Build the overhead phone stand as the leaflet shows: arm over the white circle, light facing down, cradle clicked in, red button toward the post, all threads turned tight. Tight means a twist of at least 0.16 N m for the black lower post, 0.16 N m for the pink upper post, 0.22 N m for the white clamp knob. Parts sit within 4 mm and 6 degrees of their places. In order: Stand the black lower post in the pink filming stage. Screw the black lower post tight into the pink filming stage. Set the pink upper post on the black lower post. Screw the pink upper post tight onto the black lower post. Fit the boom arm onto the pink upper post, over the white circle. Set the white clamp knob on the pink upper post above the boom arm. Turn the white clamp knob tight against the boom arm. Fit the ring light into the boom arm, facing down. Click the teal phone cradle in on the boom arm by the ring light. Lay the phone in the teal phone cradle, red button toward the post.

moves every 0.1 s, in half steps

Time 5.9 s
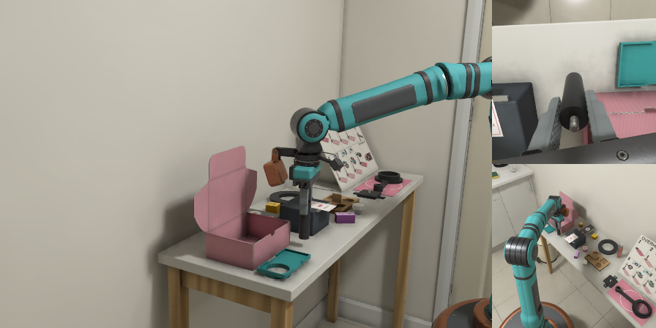C514 R541614586500600500467500406027

R534384549500428500500
R552392580500416500500
R565410604500412500500
R577436623500414500500
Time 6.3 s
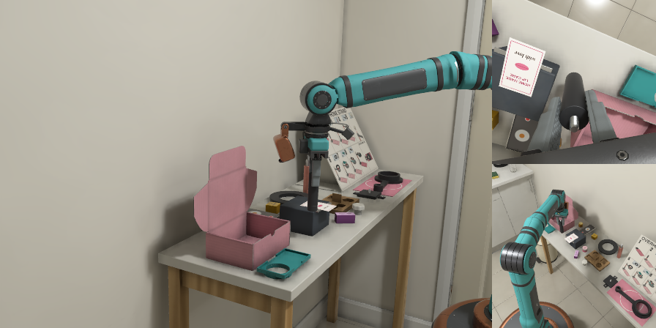C514 R549598599500600500511500401027

R583458633500418500500
R585476639500424500500
R586490640500426500500
R587496640502428501500
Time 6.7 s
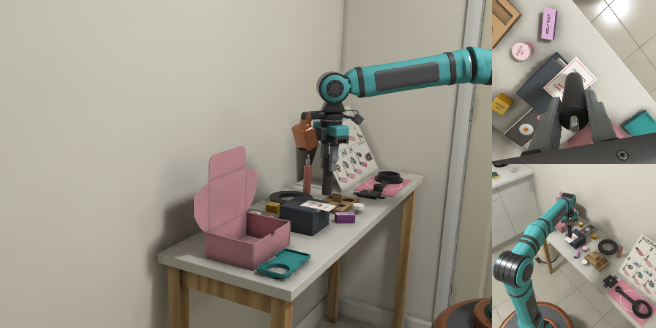C514 R562594620500600499552499414027

R588500640502430501500
R588502641503430499500
R587504642501430498500
R588506641501430499500
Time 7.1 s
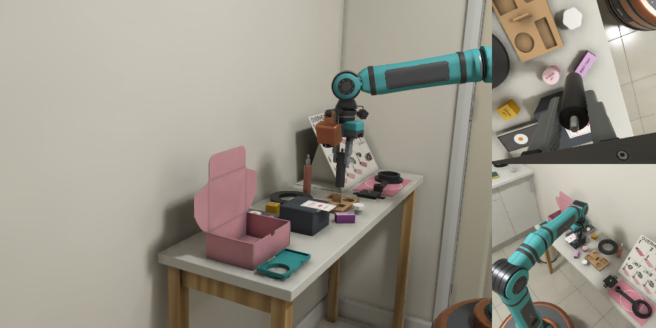C514 R575595643500600499580500440027

R587508641502430499500
R587508641502430499500
R587510642502430499500
R587512641502430499500
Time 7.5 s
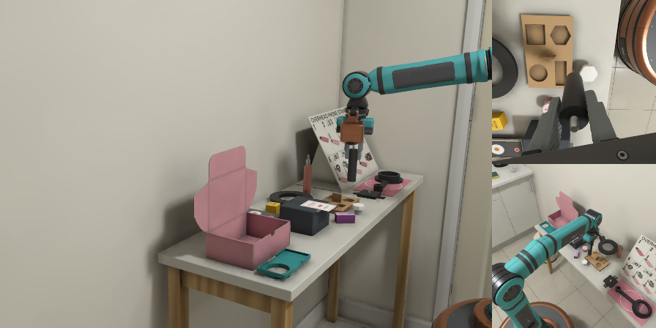C514 R588597665500600499597500475027

R587516641502430499500
R587518639502430500500
R585524640502428500500
R583532636502426500500
